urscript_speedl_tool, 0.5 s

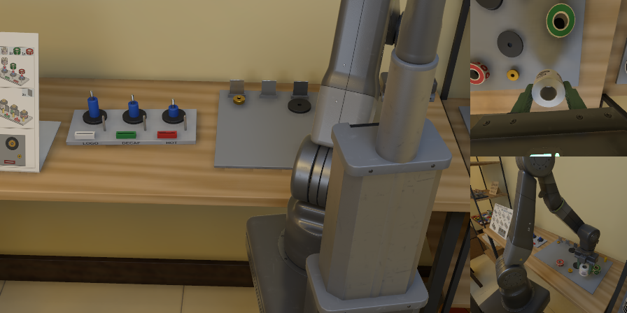R 371 874 1217, 0 100 0, 100 0 1, 53. Base. Camera 975, 1 62 78, 100 -1 0

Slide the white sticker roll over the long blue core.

speedl(in_tool([0.049, -0.247, -0.057, 0.00, 0.00, 0.13]), a=5)
rq_move(156)
set_base([0.000, 0.000, 0.000])
